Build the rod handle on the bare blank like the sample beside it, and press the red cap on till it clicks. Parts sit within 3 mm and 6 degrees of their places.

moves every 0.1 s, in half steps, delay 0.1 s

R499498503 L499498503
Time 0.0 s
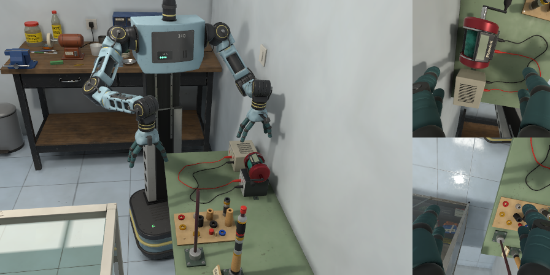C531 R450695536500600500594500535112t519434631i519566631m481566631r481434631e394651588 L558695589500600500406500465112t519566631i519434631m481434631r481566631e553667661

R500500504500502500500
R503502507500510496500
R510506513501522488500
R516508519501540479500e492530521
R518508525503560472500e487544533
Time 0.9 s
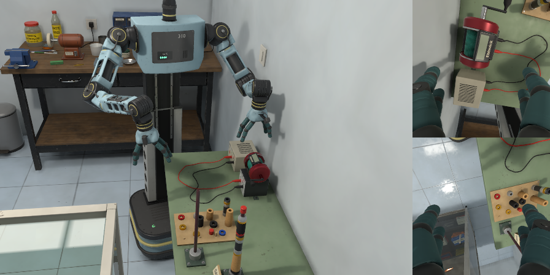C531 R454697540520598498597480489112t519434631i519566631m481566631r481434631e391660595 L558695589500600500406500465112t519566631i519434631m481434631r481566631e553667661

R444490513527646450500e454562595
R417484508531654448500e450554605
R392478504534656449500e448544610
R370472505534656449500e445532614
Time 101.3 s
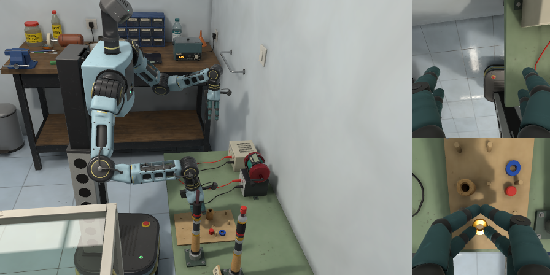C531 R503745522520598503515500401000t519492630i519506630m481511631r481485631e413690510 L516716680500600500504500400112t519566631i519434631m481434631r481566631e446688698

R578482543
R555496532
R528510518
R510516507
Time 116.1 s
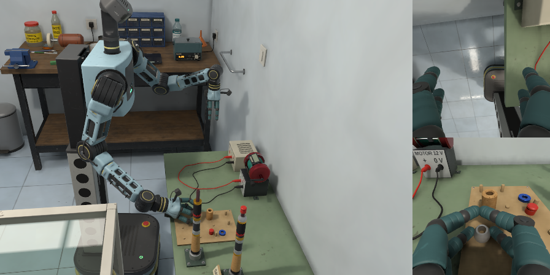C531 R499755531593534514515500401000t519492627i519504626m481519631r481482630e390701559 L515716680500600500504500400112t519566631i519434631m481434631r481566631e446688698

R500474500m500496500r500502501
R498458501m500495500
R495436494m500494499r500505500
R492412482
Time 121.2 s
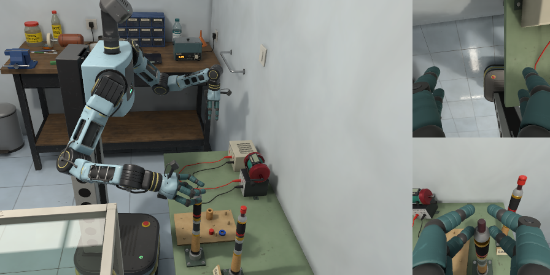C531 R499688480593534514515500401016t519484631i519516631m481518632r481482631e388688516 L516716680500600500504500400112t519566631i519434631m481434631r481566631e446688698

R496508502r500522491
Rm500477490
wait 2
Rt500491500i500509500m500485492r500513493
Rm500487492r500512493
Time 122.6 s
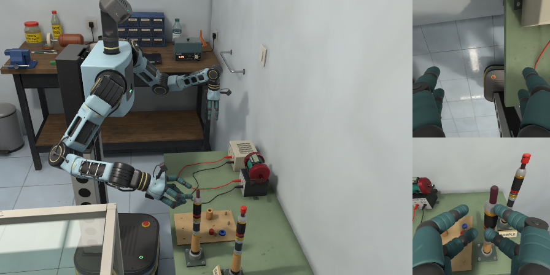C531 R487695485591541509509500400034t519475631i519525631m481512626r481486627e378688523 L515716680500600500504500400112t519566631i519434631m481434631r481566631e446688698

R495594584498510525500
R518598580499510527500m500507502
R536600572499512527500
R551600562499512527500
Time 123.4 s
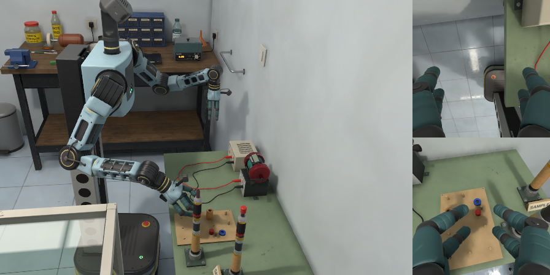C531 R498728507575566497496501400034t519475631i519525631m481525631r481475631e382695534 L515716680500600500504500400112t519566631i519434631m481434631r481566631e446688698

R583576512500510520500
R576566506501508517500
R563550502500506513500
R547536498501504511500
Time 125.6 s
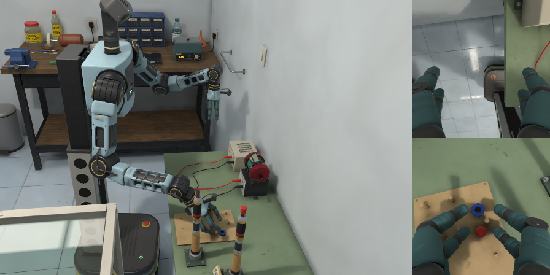C531 R517751508564577493489500401034t519475631i519525631m481525631r481475631e409703535 L515716680500600500504500400112t519566631i519434631m481434631r481566631e446688698

hold
hold
hold
Rt500506500i500495500m500495500r500506500
Rt500502500i500498500m500498500r500502500
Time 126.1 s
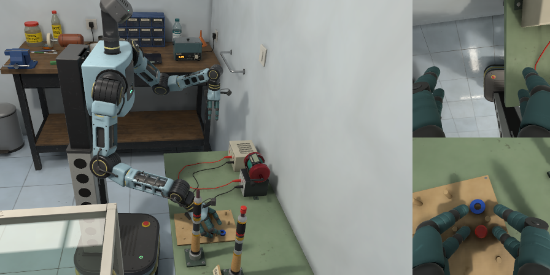C531 R516755508564577493489500401034t519475631i519525631m481525631r481475631e409703536 L515716680500600500504500400112t519566631i519434631m481434631r481566631e446688698

R498500501500498500500t500506498i500492498m500492498r500509497
Rt500505500i500496500m500496500r500505500
hold
R498498501500498500500i500498501m500498501r500502501
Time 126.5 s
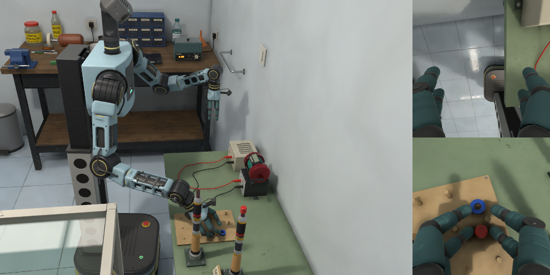C531 R516755508564577494490500400023t519481630i519520630m481519630r481481630e409703536 L515716680500600500504500400112t519566631i519434631m481434631r481566631e446688698

Rt500503501i500497501m500497501r500503501
R498494501t500503500i500496500m500496500r500503500
R497490499t500504498i500495498m500495498r500506498
R497482499t500508496i500489495m500488495r500513495
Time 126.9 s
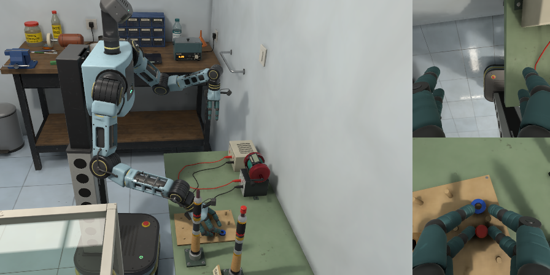C531 R516755508564577494491500400016t519484631i519517631m481517631r481484631e409703535 L515716680500600500504500400112t519566631i519434631m481434631r481566631e446688698

R497466499t500500501i500499500m500498500r500502500
R497446499t500498502m500498501
R493422499t500496502i500504503
R483404497500498500500m500497500
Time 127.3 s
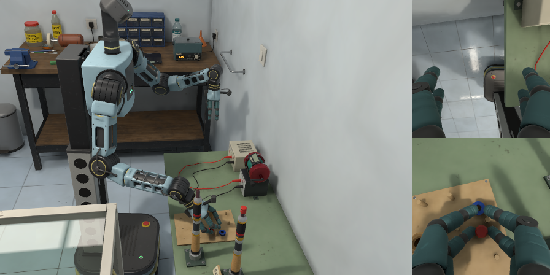C531 R516750508564577494491500400009t519487631i519512629m481517631r481484631e408703535 L515716680500600500504500400112t519566631i519434631m481434631r481566631e446688698

R471390494m500496499r500503499
R462382489
R456378487500496500500m500496499r500504499
R453378484m500496499e477484464
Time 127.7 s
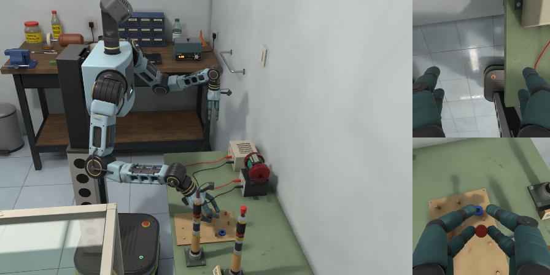C531 R513734507564577495491500400013t519486631i519514631m481516632r481484632e405702533 L515716680500600500504500400112t519566631i519434631m481434631r481566631e446688698

R450378479500496500500
R449380475500496500500m500495499r500505499
R449380471500496500500m500495498r500505498
R451382466500496500500
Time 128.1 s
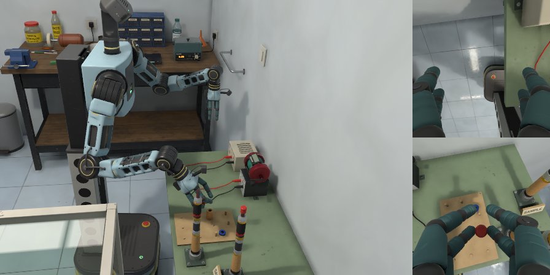C531 R505713504564577496493500400013t519486631i519514631m481516632r481484632e401699527 L515716680500600500504500400112t519566631i519434631m481434631r481566631e446688698

R455382459500496500500
R458384453m500495498r500506498
R465388444500496500500
R470394435
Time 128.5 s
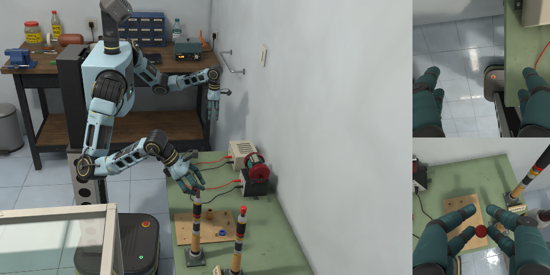C531 R496692496564577497496500400013t519486631i519514631m481516631r481484631e404695518 L515716680500600500504500400112t519566631i519434631m481434631r481566631e446688698

R482408429m500494498
R491426429500498500500r500507498e532456441
R502448437
R505466449
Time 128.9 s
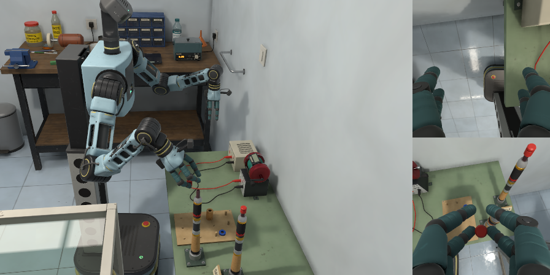C531 R494678486564577498497500400013t519486631i519514631m481515631r481484631e409690510 L515716680500600500504500400112t519566631i519434631m481434631r481566631e446688698

R505480469
Rm500493498
Rr500508497
Rm500493497
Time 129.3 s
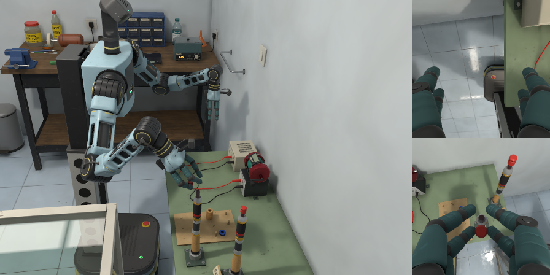C531 R495674479564577499498500400013t519486631i519514631m481515631r481484631e411686505 L516716679500600500504500400112t519566631i519434631m481434631r481566631e446688698

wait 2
Rr500508497
Rm500492497
R497498504
Rr500508497
hold
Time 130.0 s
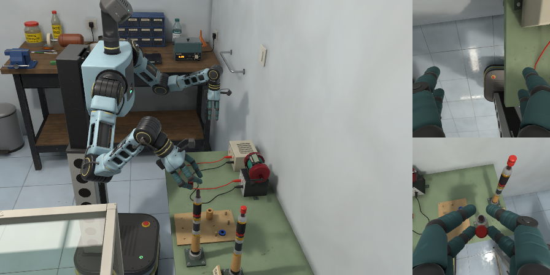C531 R495674479564577498498500400013t519486631i519514631m481516631r481485631e411686505 L515716680500600500504500400112t519566631i519434631m481434631r481566631e446688698

Rm500491498r500509497
hold
hold
Rm500491497
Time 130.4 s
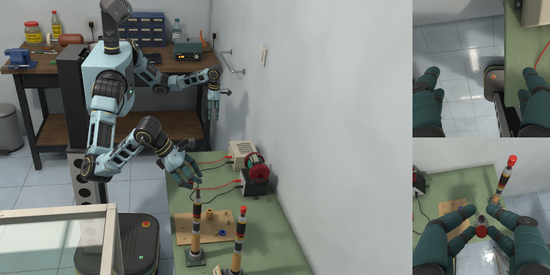C531 R495674480564577498498500400013t519486631i519514631m481516632r481485631e411686505 L515716680500600500504500400112t519566631i519434631m481434631r481566631e446688698

hold
R509500500
R524502500m500490496
R533506500
R533510500
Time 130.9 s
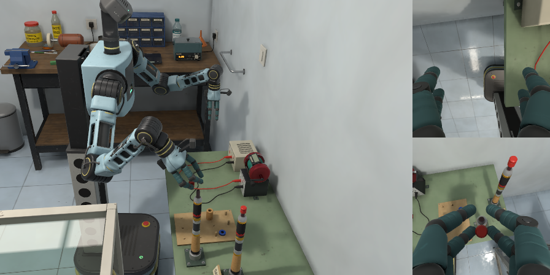C531 R496674479564577498498500400013t519486631i519514631m481515632r481485631e412685505 L515716680500600500504500400112t519566631i519434631m481434631r481566631e446688698

R522514501r500510497
R510520502
R501522502
R496524502
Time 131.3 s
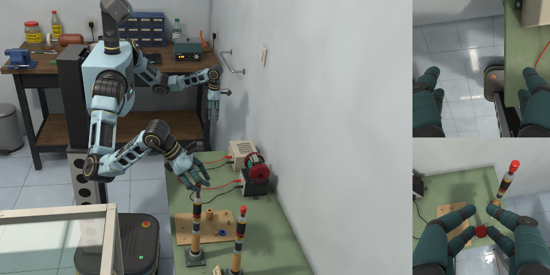C531 R501677479564577498498500400013t519486631i519514631m481515631r481484631e413685504 L516716680500600500504500400112t519566631i519434631m481434631r481566631e446688698

R496518502r500511496
hold
Rm500490496
hold
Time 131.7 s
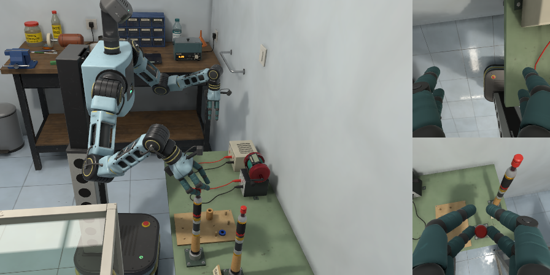C531 R501680479564577498498500400013t519486631i519514631m481515631r481484632e412687506 L515716680500600500504500400112t519566631i519434631m481434631r481566631e446688698

Rr500512496
hold
Rt500492500i500508500m500498497r500504496
Rm500500497r500502496
Rm500500498r500501497
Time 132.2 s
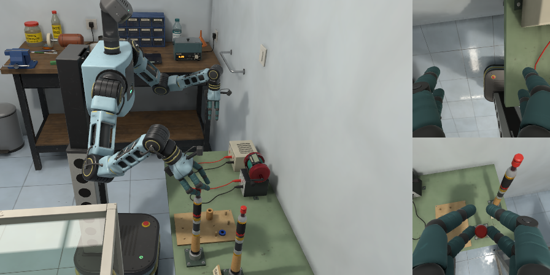C531 R501680479564577498498500400015t519484631i519515631m481515631r481485631e412687506 L515716680500600500504500400112t519566631i519434631m481434631r481566631e446688698

Rt500498500m500501499r500500498
Rm500501499r500499499
Rm500502500r500499500
R498494501m500503501r500497501
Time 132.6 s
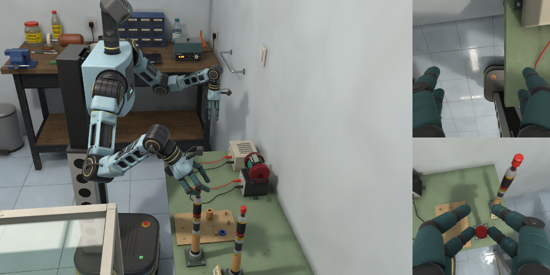C531 R501680479564577498498500400028t519478631i519522631m481517629r481483629e412687506 L515716680500600500504500400112t519566631i519434631m481434631r481566631e446688698

R498484501m500504502r500496502
R499474503r500495502
R497464504
R497466504
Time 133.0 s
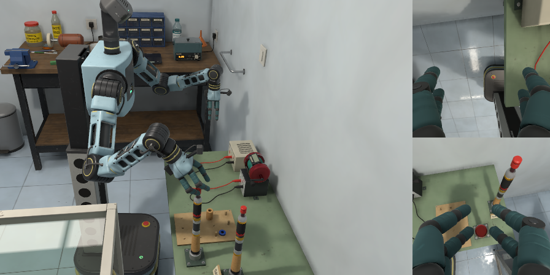C531 R501679479564577498498500400028t519478631i519522631m481521631r481480630e413686505 L516716680500600500504500400112t519566631i519434631m481434631r481566631e446688698

R496474502
Rm500501500
hold
hold
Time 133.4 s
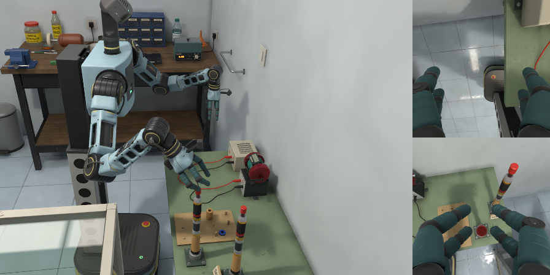C531 R501674479564577498497500400028t519478631i519522631m481521631r481478631e414684504 L515716680500600500504500400112t519566631i519434631m481434631r481566631e446688698

Rt500504500i500496500m500497500r500503500
R499496503t500505500i500494500m500495500r500504500
R499498503t500505500r500504500
Rt500505500i500494500m500495500r500504500
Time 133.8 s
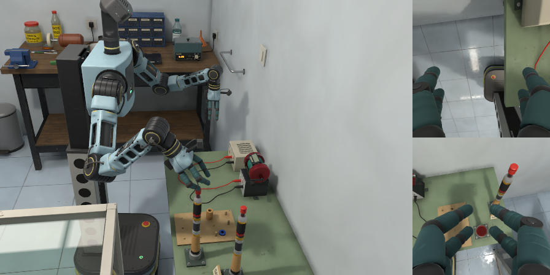C531 R501674479564577498498500400021t519482631i519519631m481519631r481481631e414684503 L515716680500600500504500400112t519566631i519434631m481434631r481566631e446688698

R498502501t500505500i500494500m500495500r500504500
R496502502t500505500i500494500r500504500
R496504502t500505500i500494500m500495500r500504500
Rt500505500i500494500m500495500r500504500
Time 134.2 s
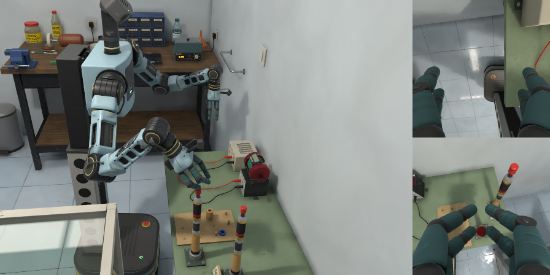C531 R501675479564577498498500400009t519487631i519512631m481514631r481485631e414684504 L515716680500600500504500400112t519566631i519434631m481434631r481566631e446688698

R498502501t500505500i500494500r500504500
R498502501t500505500i500494500m500495500r500504500
R498506501t500505500m500495500r500504500
R496508502m500495500r500504500
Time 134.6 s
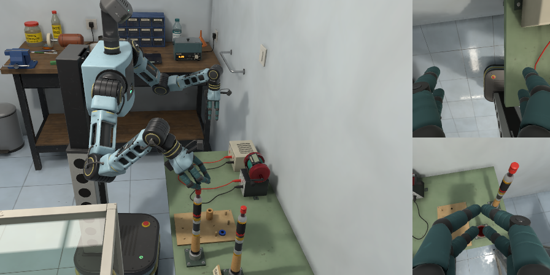C531 R501675479564577498498500400000t519493631i519507632m481509631r481489631e414684504 L515716680500600500504500400112t519566631i519434631m481434631r481566631e446688698

R497510504m500496500r500504500
R497514504t500504498i500493497m500497499r500503499
R499520503t500505498i500491496m500496498r500504498
R498526501m500495498
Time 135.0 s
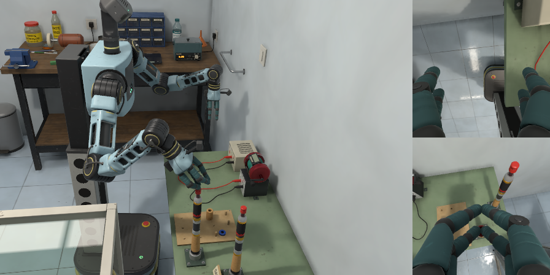C531 R501676479565576498498499400000t519494632i519507632m481507631r481492631e414685504 L515716680500600500504500400112t519566631i519434631m481434631r481566631e446688698

R500528500
R501530502
R499530503t500504498i500493497
Rm500495499
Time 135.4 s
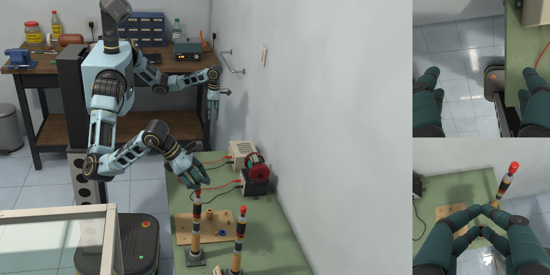C531 R501676479565576497497498400000t519494632i519506632m481507630r481492631e413685505 L515716680500600500504500400112t519566631i519434631m481434631r481566631e446688698

R498524501t500503498
R498516501
R498504501
R498494501i500494497
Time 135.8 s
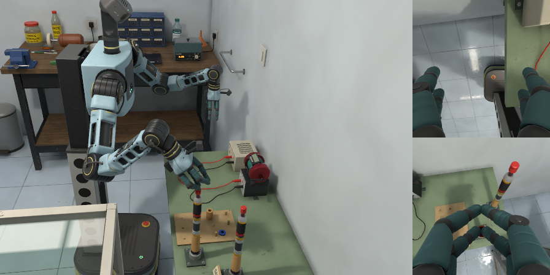C531 R501676479565576497498498400000t519494631i519506632m481508630r481492630e413685505 L515717680500600500504500400112t519566631i519434631m481434631r481566631e446688698

R498492501
Rt500503498
R496492502502500499500
Ri500495498
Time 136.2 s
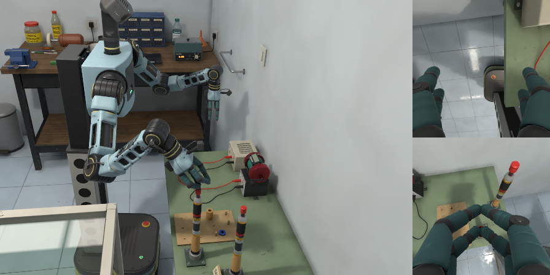C531 R501676479564577498498500400000t519494631i519506631m481505630r481492630e414685504 L516716679500600500504500400112t519566631i519434631m481434631r481566631e446688698

Rt500503499
hold
Rt500501499i500498498m500499499r500502499
R498498501t500493500i500506499m500506500r500496500
Rt500485500i500515500m500514501r500489501
Rt500483500i500518500m500516501r500487501
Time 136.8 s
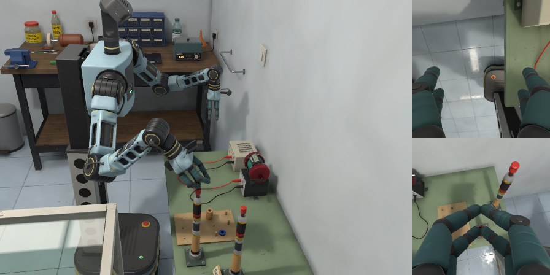C531 R501675479564577499498500400001t519490631i519508631m481507630r481490630e414685504 L515716680500600500504500400112t519566631i519434631m481434631r481566631e446688698

R499502503t500488500i500514500
Rt500495500i500507500r500494500
R496506502
R496508502t500501500
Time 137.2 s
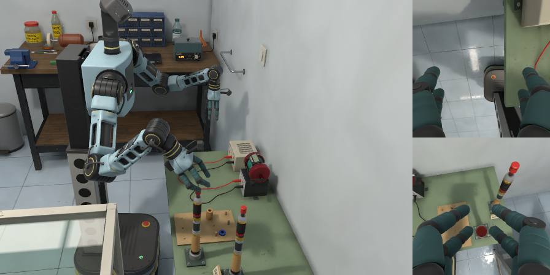C531 R501676479564577499498500400031t519476631i519523631m481521631r481479631e414685504 L515716680500600500504500400112t519566631i519434631m481434631r481566631e446688698

R496514502i500499500
R498518501
R498520501
R498520501t500501500i500499500
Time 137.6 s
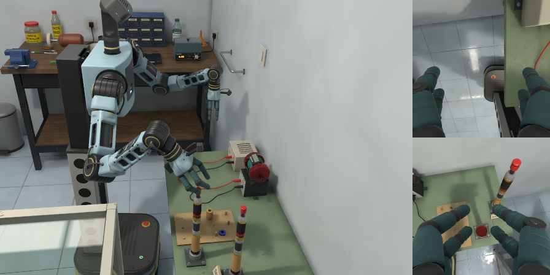C531 R501678479564577499498500400030t519477631i519523631m481522631r481478631e413686505 L515716680500600500504500400112t519566631i519434631m481434631r481566631e446688698

R497516504
hold
hold
hold
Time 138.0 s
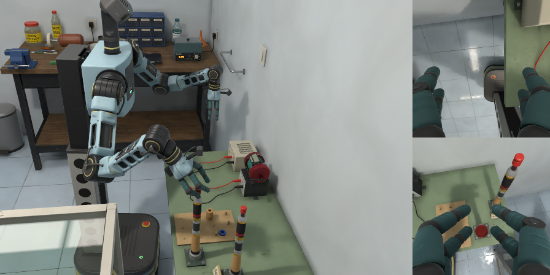C531 R501681479564577499498500400028t519478631i519522631m481522631r481478631e413687507 L515716680500600500504500400112t519566631i519434631m481434631r481566631e446688698

R498498501
hold
Rt500504500i500495500m500495500r500505500
hold
Rt500504500i500495500m500495500r500505500
R498498501500502500500t500501500i500498500m500498500r500502500
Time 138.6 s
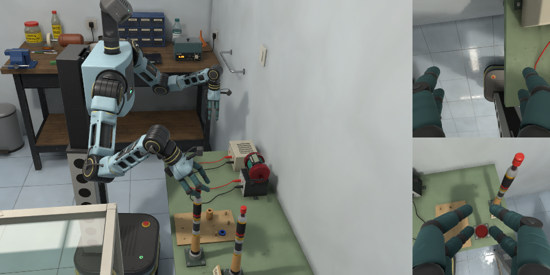C531 R501681479564577499498500400021t519481631i519519631m481518631r481482631e413687506 L515716680500600500504500400112t519566631i519434631m481434631r481566631e446688698

Rt500507498i500488496m500488496r500512496
Rt500515494i500477489m500477489r500523489
R496498502500502500500t500520491i500471484m500470484r500530484
R496496502500500500500t500512494i500482490m500474487r500526487
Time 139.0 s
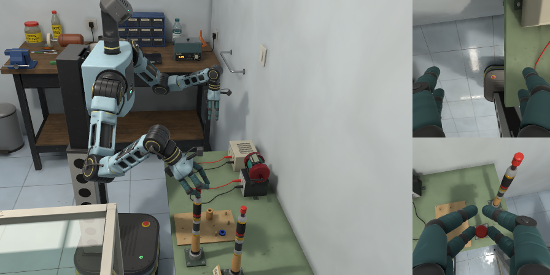C531 R501681479564577498497500400000t519491628i519505626m481515630r481485630e413687506 L516716680500600500504500400112t519566631i519434631m481434631r481566631e446688698

R496494502500498500500t500493504i500512506m500501501r500499501
R496490502t500491504i500514506r500498501
R496488502
Rt500496501
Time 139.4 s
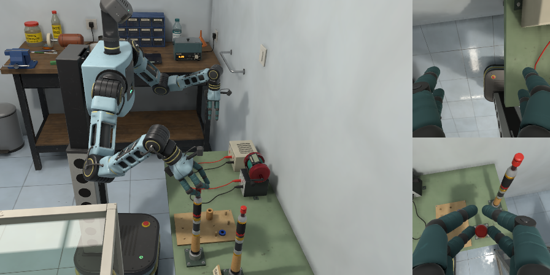C531 R501680479564577499498500400009t519486630i519511630m481516631r481483631e413687506 L515716680500600500504500400112t519566631i519434631m481434631r481566631e446688698

R499494503i500503501r500501500
hold
Rt500501500i500499500
Ri500499500m500498500r500502500
hold
Rt500487500i500513500m500512499r500488499
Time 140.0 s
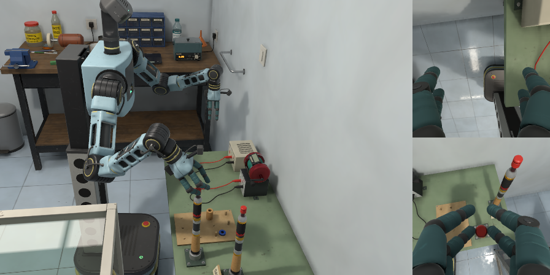C531 R501680479564577499498500400015t519484631i519515631m481517632r481483632e413686506 L515716680500600500504500400112t519566631i519434631m481434631r481566631e446688698

R496496502t500475500i500525500m500528498r500472498
Rt500472500i500529500m500533498r500468498
R496494502m500522499r500479499
R483492501m500509500
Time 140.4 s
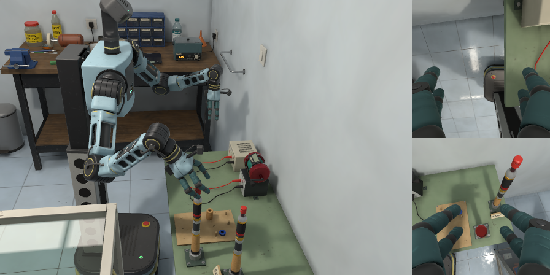C531 R501679479564577499498500400062t519460631i519538632m481541631r481459631e413686506 L516716680500600500504500400112t519566631i519434631m481434631r481566631e446688698

R457484502r500498501
R427474503e464506508
R402464502e436496501
R393456503e420482493
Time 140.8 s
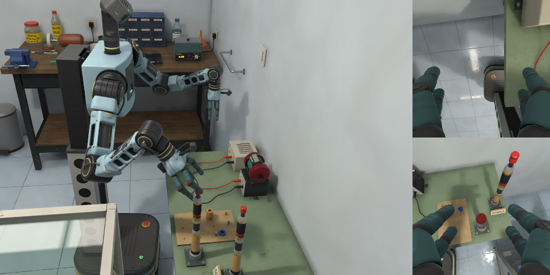C531 R494677479564577499498500400074t519455631i519545631m481546631r481454631e411687507 L516716680500600500504500400112t519566631i519434631m481434631r481566631e446688698

R396454504e415472489
R413456503e426468488
R433462503e438470489
R455472503e456476492
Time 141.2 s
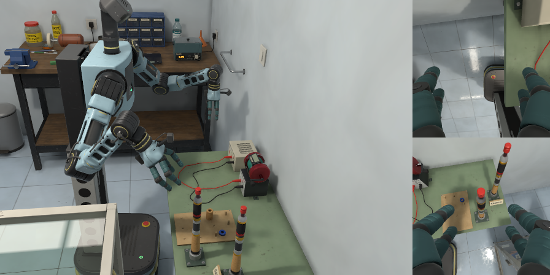C531 R478670480564577498498500400075t519455631i519546631m481546631r481454631e398684506 L515716680500600500504500400112t519566631i519434631m481434631r481566631e446688698

R475484503e475484494
hold
hold
hold
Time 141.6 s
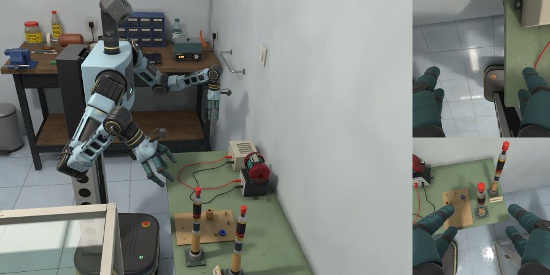C531 R474667480564577499498500400075t519455631i519546631m481546631r481454631e392681505 L515716680500600500504500400112t519566631i519434631m481434631r481566631e446688698

hold
hold
hold
hold
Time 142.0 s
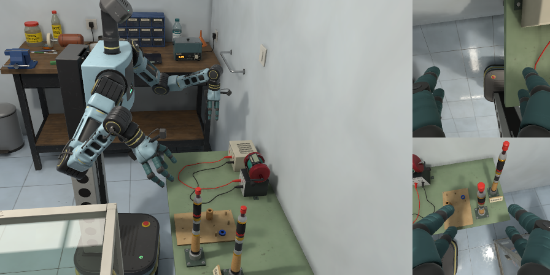C531 R474667480564577499498500400075t519455631i519546631m481546631r481454631e392681505 L515716680500600500504500400112t519566631i519434631m481434631r481566631e446688698

hold
hold
hold
hold
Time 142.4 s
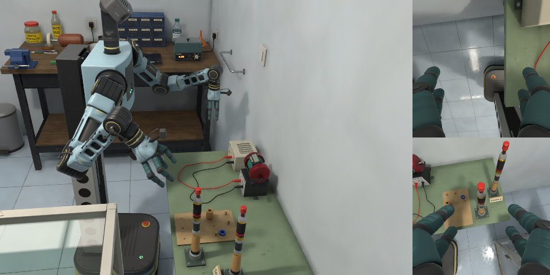C531 R474667480564577499498500400075t519455631i519546631m481546631r481454631e392681505 L515716680500600500504500400112t519566631i519434631m481434631r481566631e446688698

done
